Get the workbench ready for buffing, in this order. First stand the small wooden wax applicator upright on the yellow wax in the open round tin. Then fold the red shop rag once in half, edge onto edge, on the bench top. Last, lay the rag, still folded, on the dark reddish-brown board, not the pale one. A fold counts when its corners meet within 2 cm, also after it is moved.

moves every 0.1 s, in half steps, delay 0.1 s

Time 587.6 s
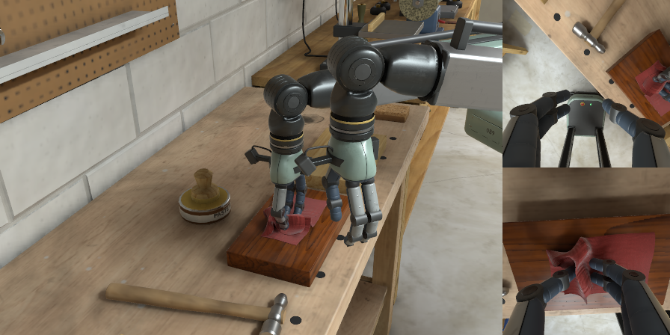C528 R512641463500600501542499591021t500475645i512514646m488513646e535580471 L531614416499600500466500594046t500532646i512469647m488469647e557557418

Rt500489500
Rt500489500
Rt500491500
hold
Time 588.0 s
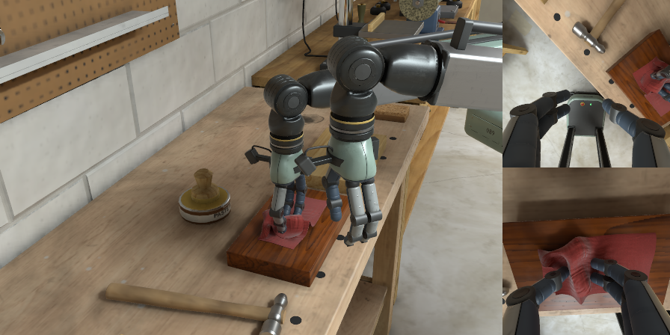C528 R512641463500600501542499591032t500464645i512514646m488513646e535580471 L531614416499600500466500594046t500532646i512469647m488469647e557557418

hold
hold
hold
hold
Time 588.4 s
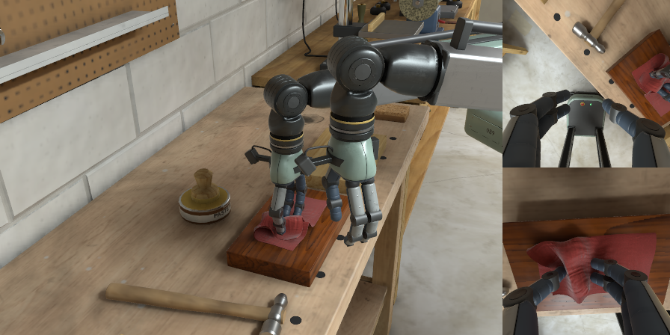C528 R512641463500600501542499591034t500463646i512514646m488513646e535580471 L531614416499600500466500594046t500532646i512469647m488469647e557557418

hold
R500502500
hold
hold
R501504499
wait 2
Rt500487500i500506500m500506500
hold
Ri500506500m500507500
R500502500i500507501m500508501
Ri500508501m500508501
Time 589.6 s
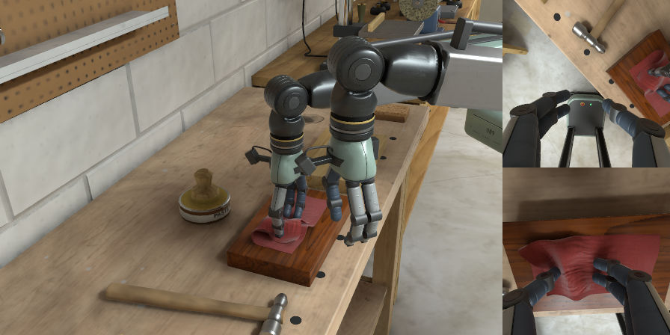C528 R512641463500600501542499591049t500452645i512519646m488517645e536580471 L531614416499600500466500594046t500532646i512469647m488469647e557557418

Ri500508501m500509501
Ri500508500m500509501
Ri500508500m500509501
hold
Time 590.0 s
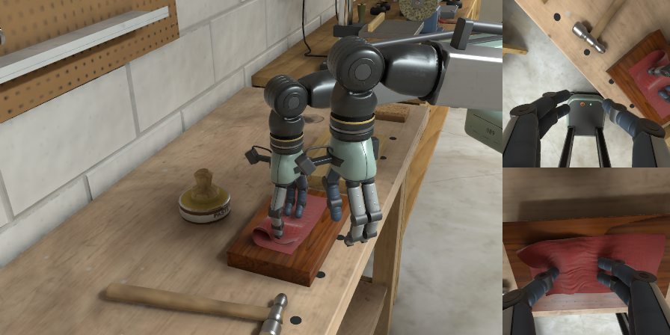C528 R512641463500600501542499591057t500451645i512526646m488524646e535580471 L531614416499600500466500594046t500532646i512469647m488469647e557557418

hold
hold
Rt500493500
hold
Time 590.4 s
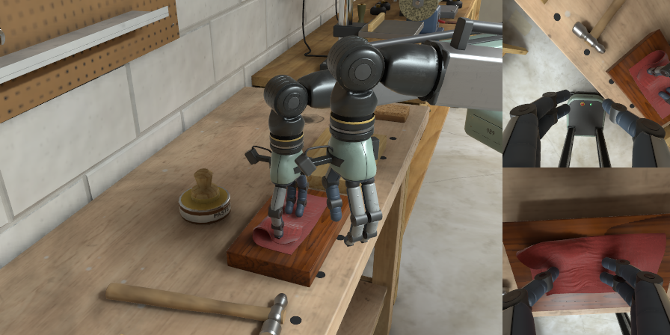C528 R512641463500600501542499591061t500451646i512531646m488527646e535580471 L531614416499600500466500594046t500532646i512469647m488469647e557557418

Rt500493500
Rt500494500
Rt500494500
hold
Rt500495500
Rt500495500
Rt500495500
Rt500494500
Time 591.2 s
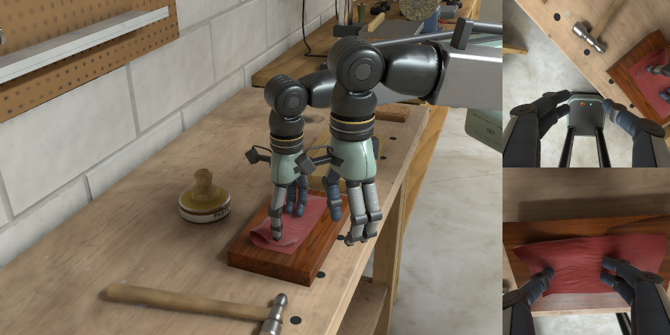C528 R512641463500600501542499591069t500443646i512531646m488528646e535580471 L531614416499600500466500594046t500532646i512469647m488469647e557557418

hold
Rt500494500
Rt500494499
R500502500t500494499
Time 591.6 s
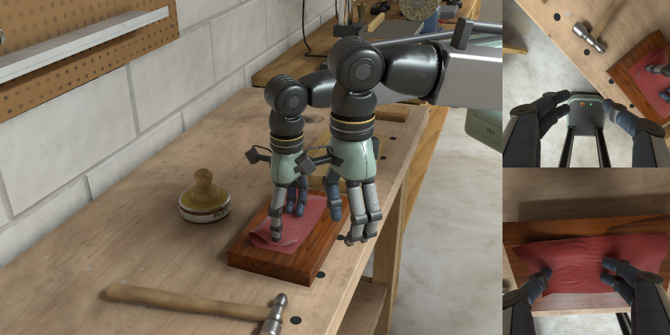C528 R512641463500600501542499591074t500438646i512531646m488528646e536580471 L531614416499600500466500594046t500532646i512469647m488469647e557557418

R500494500t500494499
R500482500
R501470499500500503500
R504462499500500506500
R508460500498500516500m500501500
